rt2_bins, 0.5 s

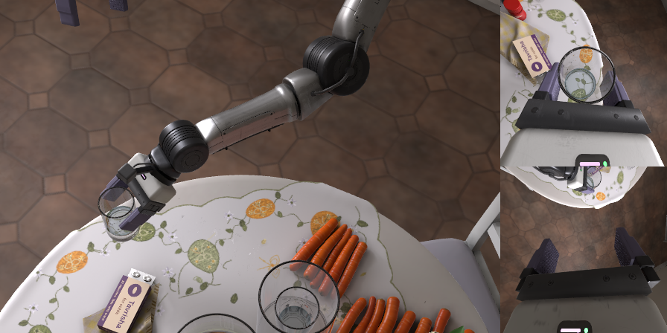R 586 -89 417, 39 35 -85, 92 -17 35, 94. L 759 59 128, 76 -32 -56, -39 -92 0, 66. Camera 1174 611 1344, -44 -28 -85, -56 83 2

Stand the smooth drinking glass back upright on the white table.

0 128 128 128 128 128 128 0 129 114 92 128 128 125 103
